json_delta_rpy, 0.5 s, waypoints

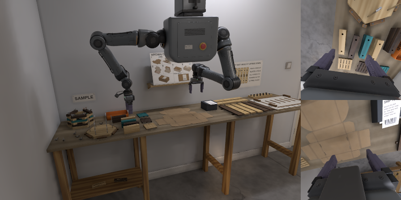R 263 -184 230, 0 0 -100, 0 -100 0, 94. L 133 424 164, 0 0 -100, 99 13 0, 94. Base. Camera -1197 500 620, 94 -17 -28, -19 -98 -5

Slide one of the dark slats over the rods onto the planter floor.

{"right": {"position": {"x": 0.0, "y": 0.1, "z": 0.0}, "rotation": {"roll": -0.1, "pitch": 0.0, "yaw": 0.0}}, "left": {"rotation": {"roll": 0.0, "pitch": -0.1, "yaw": 0.0}}, "base": {"forward": 3.1, "left": 4.7, "turn_left": -2.4}}
